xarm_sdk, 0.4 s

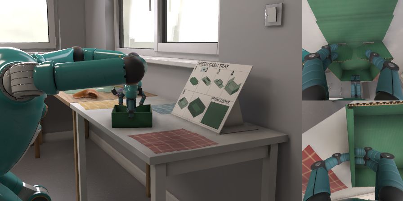R 514 -24 38, -1 0 -100, 32 95 0, 4, tips 0 -12 128, 12 10 130, -12 9 130. L 584 181 53, -14 -31 -94, 90 -44 1, 67, tips 0 40 146, 12 -43 147, -12 -44 147. Base. Camera 65 -1405 365, 36 92 -17, 93 -36 -1
right.set_servo_cartesian([514.0, -23.5, 38.5, -179.8, -0.5, 161.6])
right.set_gripper_position(29)
right.move_thumb(0.0, -11.9, 128.4)
right.move_index(11.5, 9.6, 129.7)
right.move_middle(-11.5, 9.3, 129.7)
left.set_servo_cartesian([584.0, 181.2, 52.5, 179.6, 19.9, 63.8])
left.set_gripper_position(451)
left.move_thumb(0.0, 40.4, 145.7)
left.move_index(11.5, -42.7, 147.2)
left.move_middle(-11.5, -44.3, 147.4)
base.move(0.0, 0.0, 0.0)

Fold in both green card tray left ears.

right.set_servo_cartesian([514.2, -23.0, 35.6, -179.8, -0.6, 161.9])
right.set_gripper_position(0)
right.move_thumb(0.0, 1.2, 120.5)
right.move_index(11.5, -2.3, 122.8)
right.move_middle(-11.5, -1.3, 122.7)
left.set_servo_cartesian([582.0, 170.9, 52.9, 179.6, 19.9, 63.8])
left.set_gripper_position(580)
left.move_thumb(0.0, 51.4, 146.0)
left.move_index(11.5, -51.3, 147.5)
left.move_middle(-11.5, -51.5, 147.4)
base.move(0.1, 0.0, 0.0)
